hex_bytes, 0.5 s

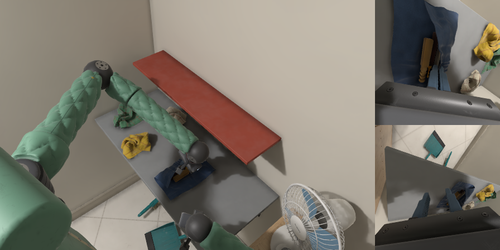R 21 1050 499, -8 85 52, -96 -21 20, 40. L -18 1087 790, -30 88 36, -54 -47 70, 2. Base. Camera 1164, 0 72 69, 100 0 0

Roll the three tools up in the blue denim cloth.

800800800800800800A3F7F8A3D7E7BF57FD808FEF800800800
